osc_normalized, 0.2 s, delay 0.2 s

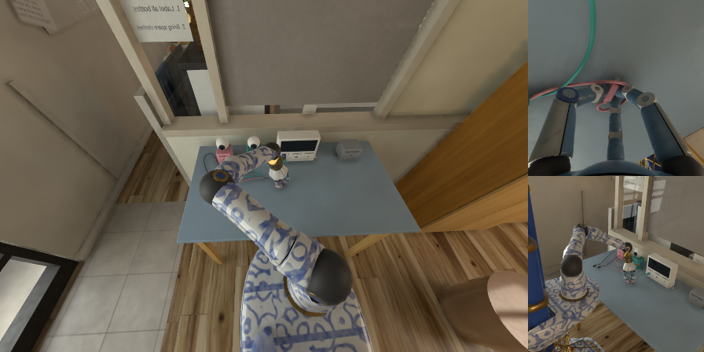R 526 4 20, -1 -25 -97, -84 -52 14, 3, tips 0 -18 145, 5 2 147, -5 2 147. Base. Camera 14 145 786, 60 -5 -80, -9 -100 0

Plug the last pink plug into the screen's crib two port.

[-0.004, -0.007, 0.038, 0.061, 0.057, 0.347, 0.70, 0.000, 0.016, -0.012, -0.018, -0.006, -0.024, 0.018, -0.012, -0.024, 0.000, 0.000, 0.000]
